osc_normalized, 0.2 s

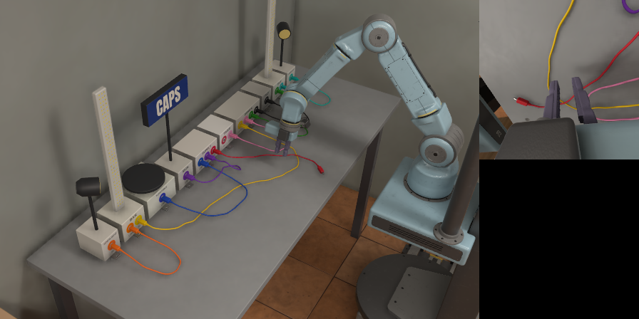R 510 191 75, 1 24 -97, 100 0 1, 19. Base. Camera -159 1543 1286, 41 -65 -64, -84 -54 1

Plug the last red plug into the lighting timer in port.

[-0.127, -0.071, -0.012, -0.004, 0.002, 0.233, 0.48, 0.000, 0.000, 0.000]
